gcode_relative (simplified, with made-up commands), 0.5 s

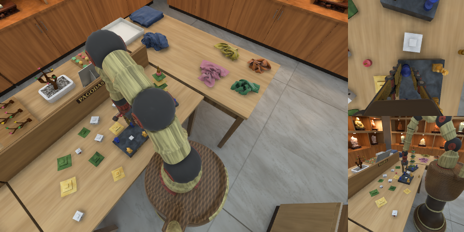R 483 -203 854, -1 1 -100, -98 17 1, 27. Base. Camera 7 128 1830, 21 -45 -87, -90 -43 0

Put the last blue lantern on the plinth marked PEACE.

G91 G1 X0.3 Y0.2 Z-2.0 A0.0 B0.2 C0.0 S42.6
